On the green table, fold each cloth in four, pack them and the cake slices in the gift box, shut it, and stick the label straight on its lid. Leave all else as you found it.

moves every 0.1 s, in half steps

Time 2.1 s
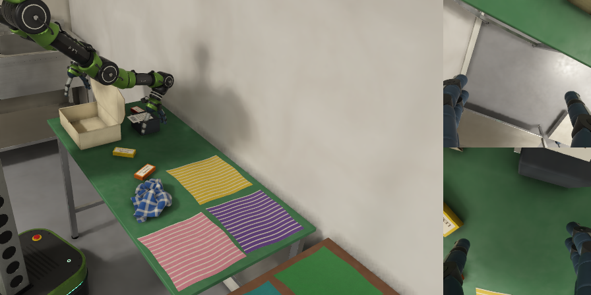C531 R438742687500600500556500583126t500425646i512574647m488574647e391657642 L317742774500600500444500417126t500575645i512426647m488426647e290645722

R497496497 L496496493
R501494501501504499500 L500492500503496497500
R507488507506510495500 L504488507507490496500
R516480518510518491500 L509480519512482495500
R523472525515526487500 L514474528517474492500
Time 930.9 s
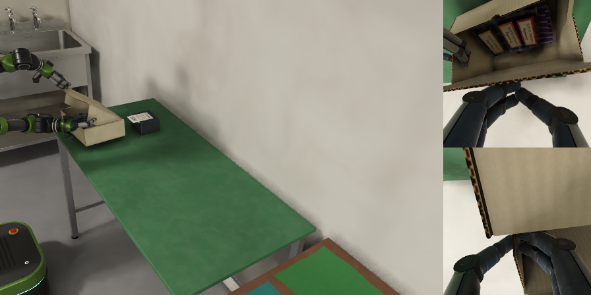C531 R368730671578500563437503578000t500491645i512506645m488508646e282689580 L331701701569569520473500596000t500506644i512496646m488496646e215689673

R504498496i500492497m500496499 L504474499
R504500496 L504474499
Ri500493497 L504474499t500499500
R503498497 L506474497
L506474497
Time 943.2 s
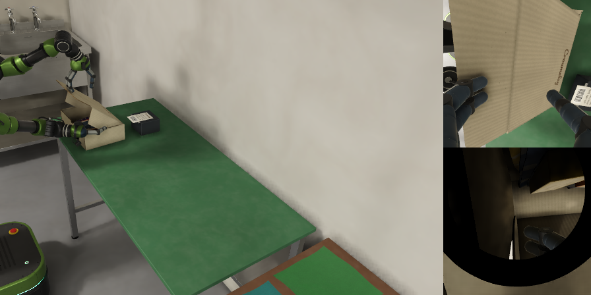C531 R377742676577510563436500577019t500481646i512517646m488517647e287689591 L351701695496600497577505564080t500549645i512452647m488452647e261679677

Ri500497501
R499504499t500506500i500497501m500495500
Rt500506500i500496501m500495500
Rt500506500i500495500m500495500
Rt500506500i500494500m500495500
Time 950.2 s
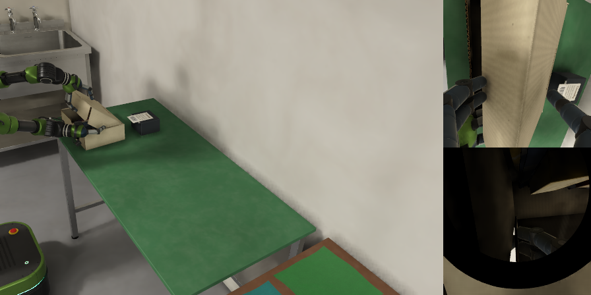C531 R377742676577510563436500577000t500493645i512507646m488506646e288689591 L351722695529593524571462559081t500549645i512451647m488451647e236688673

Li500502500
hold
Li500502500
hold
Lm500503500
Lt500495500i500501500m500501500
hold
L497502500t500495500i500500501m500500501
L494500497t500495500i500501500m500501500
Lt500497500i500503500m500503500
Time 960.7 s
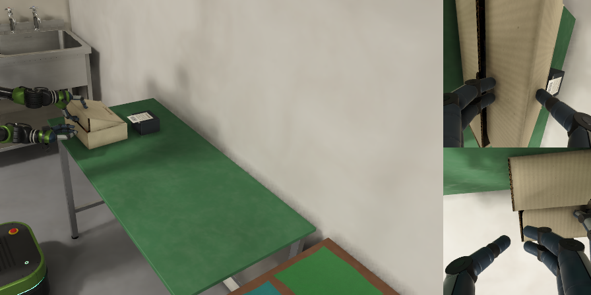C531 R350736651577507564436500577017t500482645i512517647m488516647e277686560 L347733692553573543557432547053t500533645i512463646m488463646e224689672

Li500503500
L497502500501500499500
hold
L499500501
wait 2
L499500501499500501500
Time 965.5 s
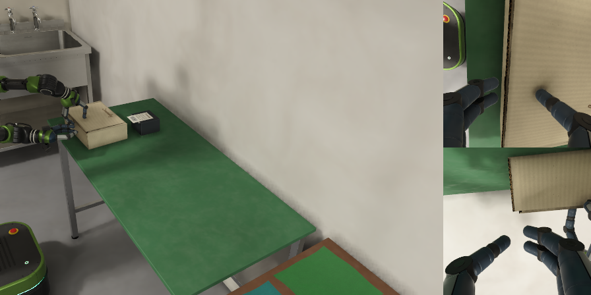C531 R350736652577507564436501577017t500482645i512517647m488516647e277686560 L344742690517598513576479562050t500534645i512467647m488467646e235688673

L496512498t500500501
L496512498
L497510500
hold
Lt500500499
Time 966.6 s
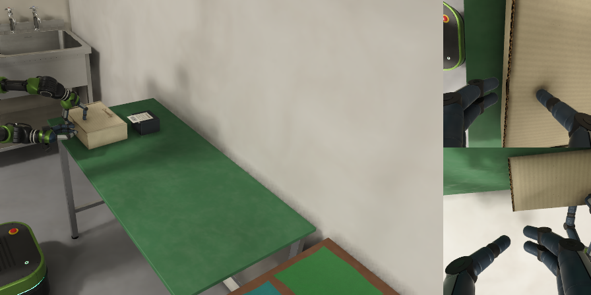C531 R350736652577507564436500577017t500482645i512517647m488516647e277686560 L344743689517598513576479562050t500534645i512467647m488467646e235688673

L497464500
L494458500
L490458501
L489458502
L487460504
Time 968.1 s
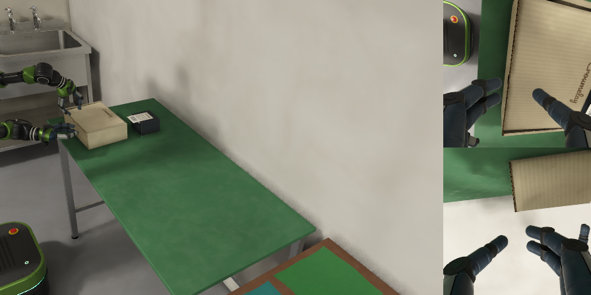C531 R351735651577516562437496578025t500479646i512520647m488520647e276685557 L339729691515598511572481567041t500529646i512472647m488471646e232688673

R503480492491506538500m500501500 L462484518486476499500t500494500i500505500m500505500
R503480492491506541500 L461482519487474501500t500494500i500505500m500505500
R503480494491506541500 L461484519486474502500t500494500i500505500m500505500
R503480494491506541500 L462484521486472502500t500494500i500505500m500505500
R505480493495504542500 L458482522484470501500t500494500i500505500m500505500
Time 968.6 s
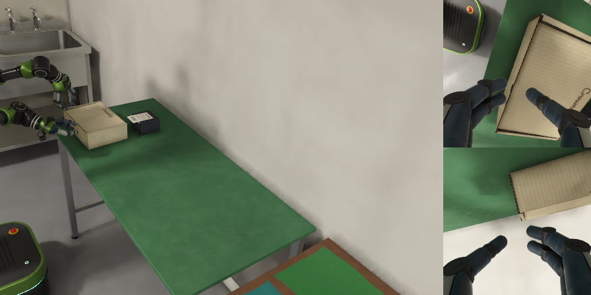C531 R352732649571542557444484581026t500478645i512521646m488521647e272684554 L331726695514599503557490581024t500520646i512479647m488479646e229689674

R506480492499502544500 L456482524483468499500t500494500i500505500m500504500
R505480493504500543500 L452480525482468501500t500494500i500505500m500504500
R505478493505500541500 L452482525482468501500t500494500i500505500m500504500
R503478494505498541500 L451482526482468501500t500494500i500505500m500504500
R503480497508498541500 L451484526482466501500t500494500i500505500m500505500
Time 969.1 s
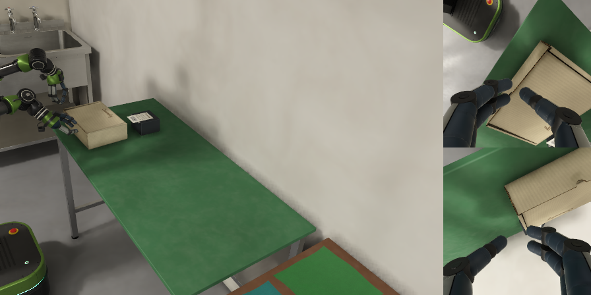C531 R353729648555560558452466581026t500478645i512521646m488521647e267684557 L322722701514599493536501593009t500511646i512486647m488484646e225689674

R503480500511498542500 L448484526482464501500t500494500i500505500m500505500
R503482503512498540500 L445484526482464501500t500495500i500505500m500505500
R503482503515498540500 L445484529480462499500i500505500m500505500
R503484503515498540500 L445486529480462499500i500505500m500505500
R501486504517496539500 L445488529480464499500i500505500m500505500
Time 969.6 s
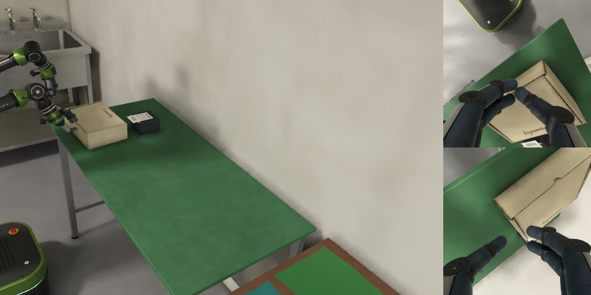C531 R354726648534568565465445576026t500478645i512521646m488521647e265686566 L310719706519597483510515598000t500505646i512493647m488491647e221689674

R501486507518494538500 L445490526483464499500m500505500
R499488511520492536500 L446490527483464499500t500497498i500502499m500501499
R499490514521492538500 L445492526483466499500t500495497i500504498m500503498
R498490515521490535500 L448492526483466499500t500492496i500506497m500505498
R496492517521488535500 L449494525483468499500t500494497m500504498
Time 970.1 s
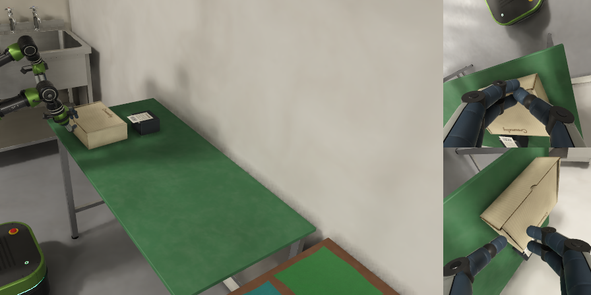C531 R353724652512564576478427565026t500478645i512521646m488521647e269688575 L300717712525594476485528595000t500503644i512495646m488495646e216689672

R496494517524486532500 L452496522485470498500t500498499i500502499m500501500
R496496517527484530500 L454498521486472497500
R495496518528482528500 L457498521487472498500
R495496518527482527500 L457498521487472498500
R493498520529480525500 L458500519486474499500
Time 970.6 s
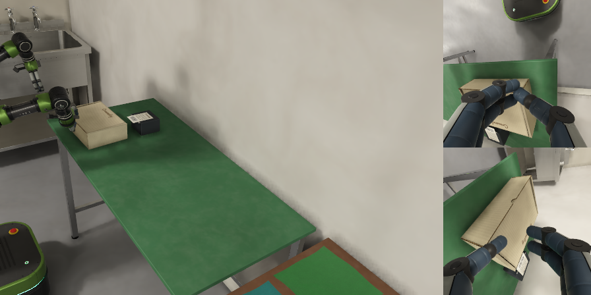C531 R352722656490548587489412547026t500478645i512521646m488521647e276689581 L291717717532590472467538586000t500504645i512495646m488494646e213689669

R495498518529480523500 L458500519487474498500
R496500520530478518500 L462500518487476498500
R495500518532478514500 L464500517490478498500
R495500518535478511500 L465500515490480498500
R495500518536478510500 L465500515490480498500
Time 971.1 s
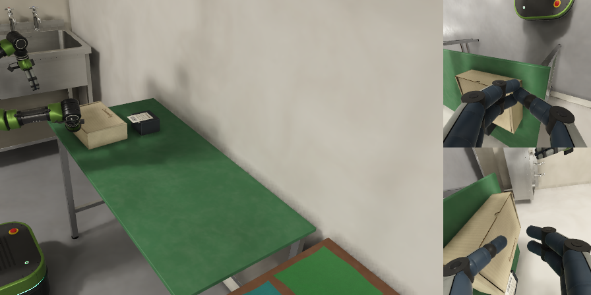C531 R351722661470524592495403524026t500478645i512521646m488521647e284689584 L283717721539587470454546576000t500504645i512495646m488494646e212689667

R493500520536478510500 L465500515490478498500
R493502520534480510500 L465500515490478498500
R495502518529482508500 L471500513492482500500
R497500514522486507500 L477500510494488500500
R497500508514492503500 L486500505494492500500
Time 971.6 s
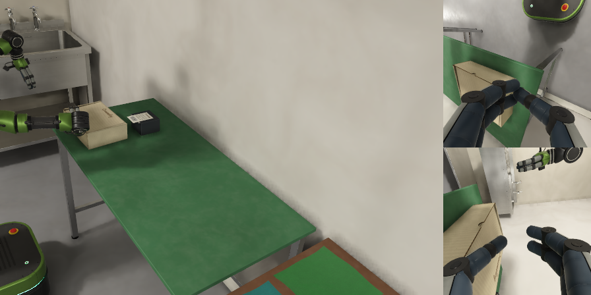C531 R350722664457502590499400502026t500478645i512521646m488521647e292689587 L277717724543585470445551566000t500504645i512495646m488494646e212689665

R497498503 L491500502497496500500
hold
hold
hold
hold
R499500499 L499500499 B502499500
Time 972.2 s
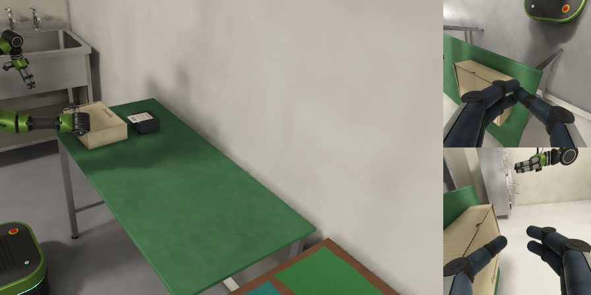C531 R349722665457500590500400500026t500478645i512521646m488521647e293689587 L277717724544585470444552565000t500504645i512495646m488494646e212689665

B509494500
B519488500
B529482499
B537477499
B545473499
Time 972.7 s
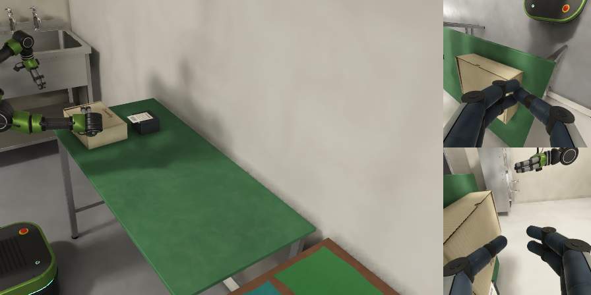C531 R365722666457500590499400500026t500478645i512521646m488521647e307689588 L293717725544585470444552565000t500504645i512495646m488494646e225689666

B550470499
B554467498
B555466498
B555466499
B553467499
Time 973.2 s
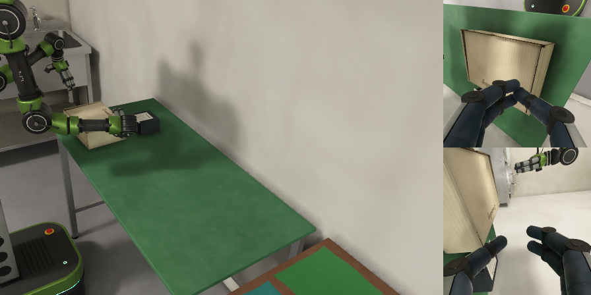C531 R401722668457500590500400500026t500478645i512521646m488521647e340689591 L329718728543585470444552565000t500504645i512495646m488494646e260689669

B550469499
B544473499
B537478499
B529483499
B519488500
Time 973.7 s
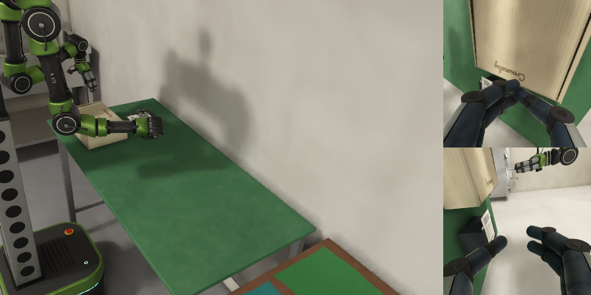C531 R426722669458500591500400500026t500478645i512521646m488521647e366689593 L354718730543585470445551566000t500504645i512495646m488494646e286689671

B509494500
hold
hold
hold
hold
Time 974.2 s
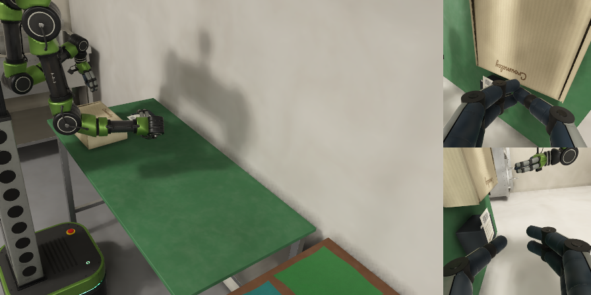C531 R426722669458500591499400500026t500478645i512521646m488521647e369689593 L354717730544585470445552565000t500504645i512495646m488494646e288689671

hold
hold
hold
hold
hold
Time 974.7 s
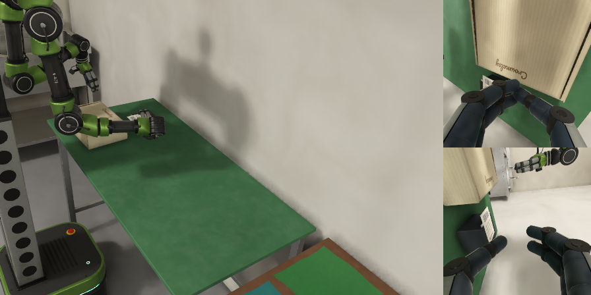C531 R426722670458500591500400500026t500478645i512521646m488521647e369689593 L355717730543585470445552565000t500504645i512495646m488494646e289689671

hold
hold
hold
R498510504
R497522511500498500500
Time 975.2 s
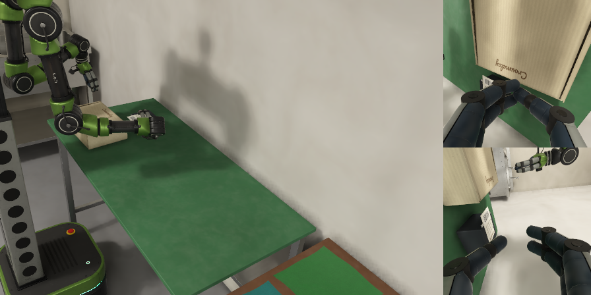C531 R426723670457500591500400500026t500478645i512521646m488521647e369689593 L355717730543585470445552565000t500504645i512495646m488494646e289689671

R495540521500496500500
R496552531500496500500
R494560538500496500500
R493564539500494500500
R491562543500494500500
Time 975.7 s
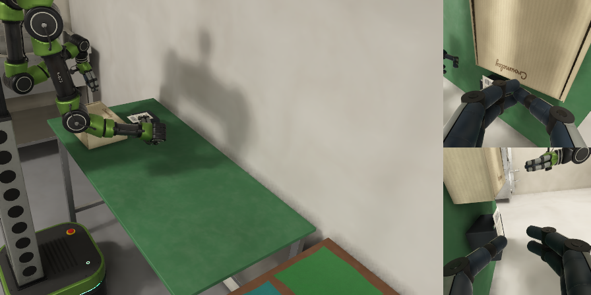C531 R425735677454499589500400499026t500478645i512521646m488521647e375688596 L354717730543585470445552565000t500504645i512495646m488494646e289689671

R487558545499494499500
R484552550499494499500
R479546554
R476542557499496499500
R473536557499496499500
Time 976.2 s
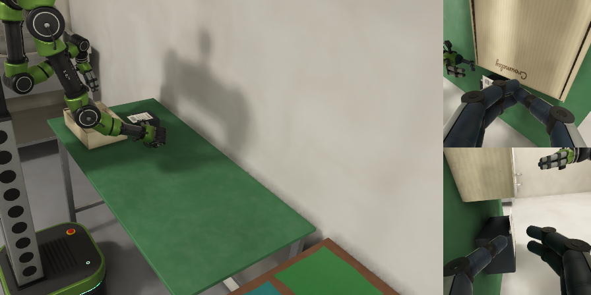C531 R422745689450499587500400499026t500478645i512521646m488521647e383686602 L354717730543585470445552565000t500504645i512495646m488494646e289689671

R476524551500496500500
R478514541
R485506525500498500500
hold
hold
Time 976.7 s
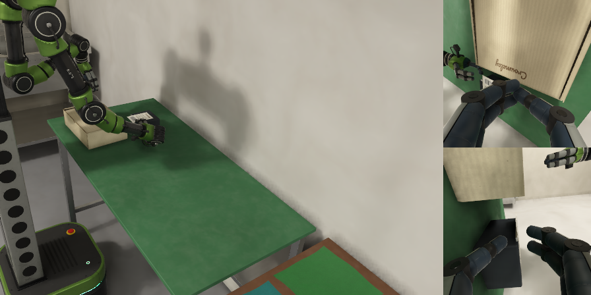C531 R418748695449499586500400499026t500478645i512521646m488521647e386684607 L354717730543585470445552565000t500504645i512495646m488494646e289689671

hold
hold
hold
hold
R500498497
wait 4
R497498503
R493498507
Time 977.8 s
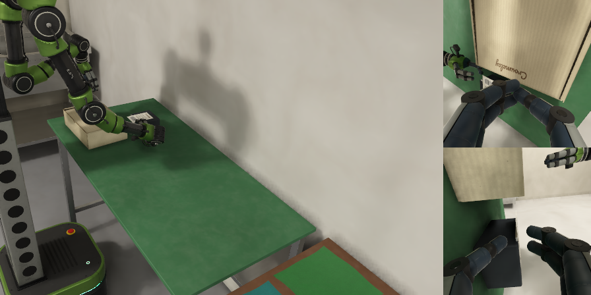C531 R418748695449499586500400499026t500478645i512521646m488521647e386684607 L354717730543585470445552565000t500504645i512495646m488494646e289689671

R490498509
R487498509499498499500
R488496511
R490496509
R490496509
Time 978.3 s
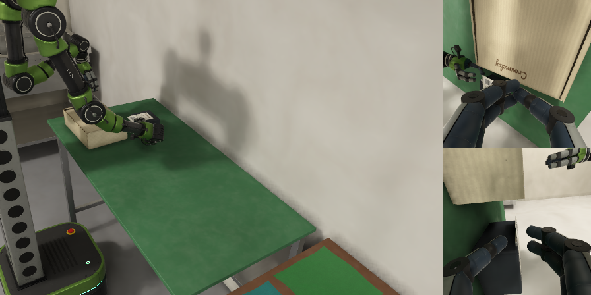C531 R416748698448500585500400500026t500478645i512521646m488521647e385684608 L354717730543585470445552565000t500504645i512495646m488494646e289689671

R490498509
R490498509
R490498509
R490498509
R491498511
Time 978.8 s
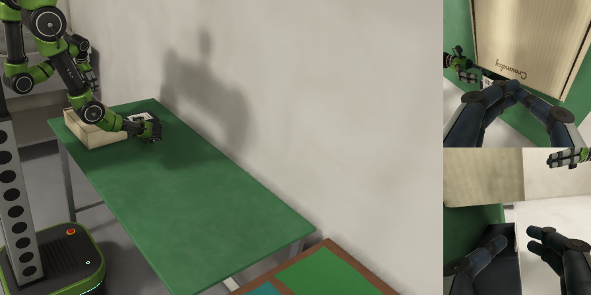C531 R414748700448500585500400500026t500478645i512521646m488521647e384684608 L354717730543585470445552565000t500504645i512495646m488494646e289689671

R491498511
R491498511499498501500
R490498509
R490498509
R490498509
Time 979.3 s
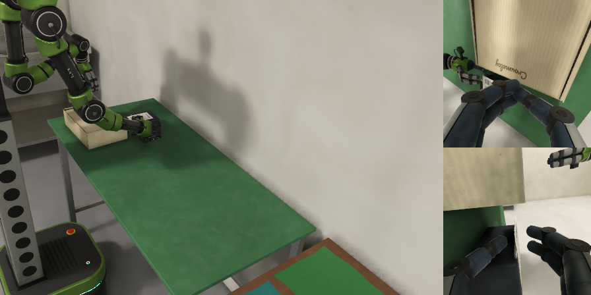C531 R413748702447501585500400501026t500478645i512521646m488521647e384684609 L354717730543585470445552565000t500504645i512495646m488494646e289689671

R491496511
R491496511
R490498512
R490498512
R491498511
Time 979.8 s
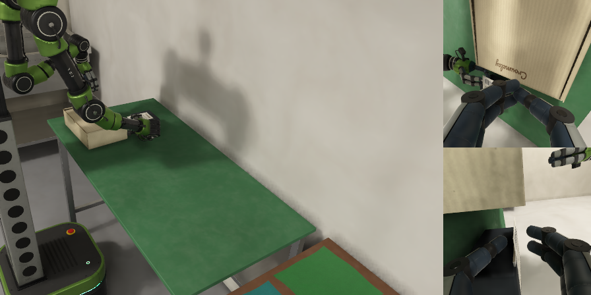C531 R411747705447501585500400501026t500478645i512521646m488521647e384684610 L354717730543585470445552565000t500504645i512495646m488494646e289689671

R491498511
R490498509
R490498509
R491498511
R491498511
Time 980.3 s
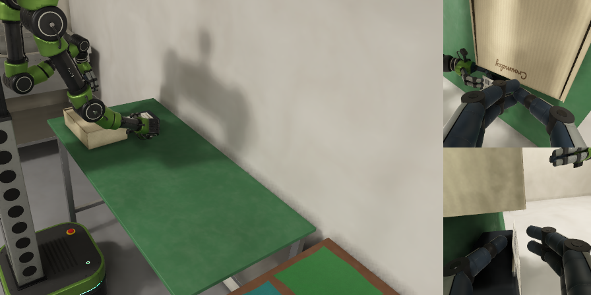C531 R409747708447501585500400501026t500478645i512521646m488521647e384684611 L354717730543585470445552565000t500504645i512495646m488494646e289689671

R491498511
R491500511
R491500511
R492498510
hold
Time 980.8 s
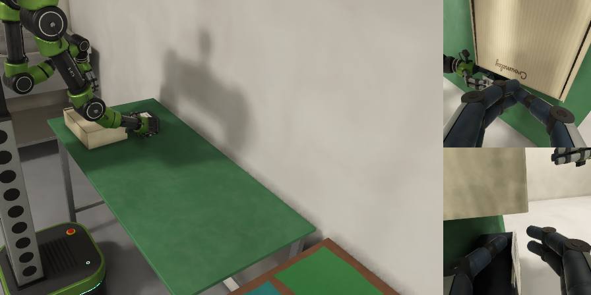C531 R407747710447501585500400501026t500478645i512521646m488521647e384683613 L354717730543585470445552565000t500504645i512495646m488494646e289689671

hold
hold
hold
R500500497501500499500t500504500i500496500m500495500
hold
Rt500504500i500496500m500494500
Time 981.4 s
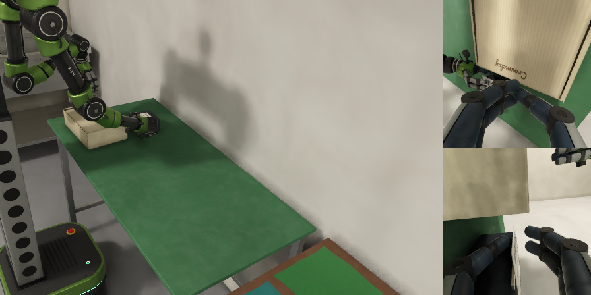C531 R407747711447500585500400500020t500481645i512518646m488517647e384683613 L354717730543585470445552565000t500504645i512495646m488494646e289689671

Rt500504500i500496500m500494499
Rt500504500i500496500m500494499
Rt500504500i500496500m500495500
Rt500504500i500496500m500496500
Rt500504500i500496500m500496500
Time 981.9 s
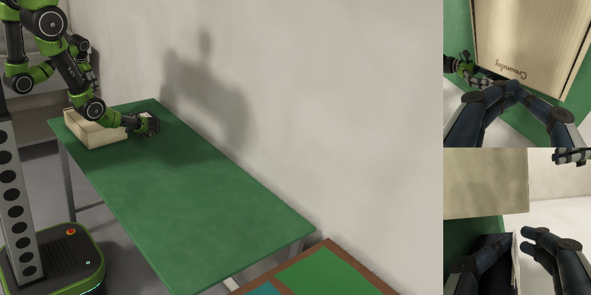C531 R408747711447500585500400500008t500487645i512513646m488510646e384683613 L354717730543585470445552565000t500504645i512495646m488494646e289689671

Rt500504500i500496500m500495500
Rt500504500i500496500
Rt500504500i500496500m500496500
Rt500504500i500496500
Rt500504500i500495500m500499500
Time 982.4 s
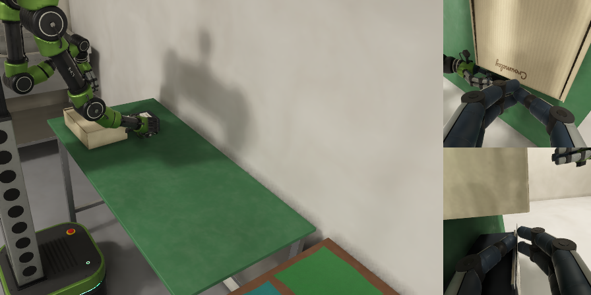C531 R408747711447500585500400500000t500491646i512509647m488506647e384683613 L354717730543585470445552565000t500504645i512495646m488494646e289689671

Rt500505498i500496498m500496498
Rt500510495i500492496m500491496
Rt500515491i500489494m500487494
Rm500488494
Rt500515492i500488495m500488494
hold
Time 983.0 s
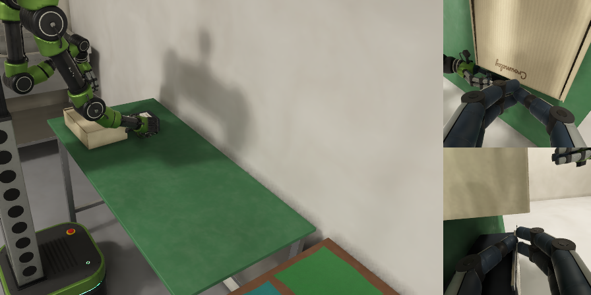C531 R407747711447500585500400500000t500493644i512507646m488504646e384683613 L354717730543585470445552565000t500504645i512495646m488494646e289689671

hold
hold
hold
R500498497498500504500
R500496497495500510500
R500494497492500515500
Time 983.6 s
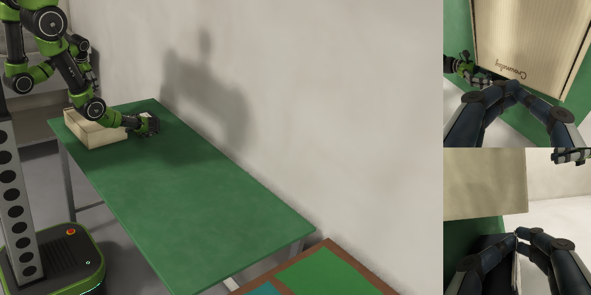C531 R407747711447500585502400501000t500493644i512506646m488504646e384683613 L354717730543585470445552565000t500504645i512495646m488494646e289689671

R500492497488500519500
R500492497486500523500
R500492497485500525500
R500492497485500525500
R500490497485500525500
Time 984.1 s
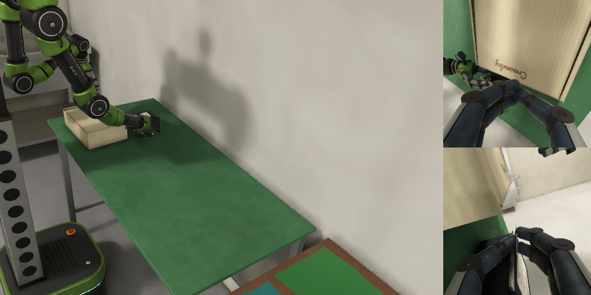C531 R408746711447500585518402511000t500493644i512506646m488504646e387682616 L354717730543585470445552565000t500504645i512495646m488494646e289689671

R501488499485500525500
R501486499485498525500
R501484499486498523500
R503484500488498519500
R503484500489500518500
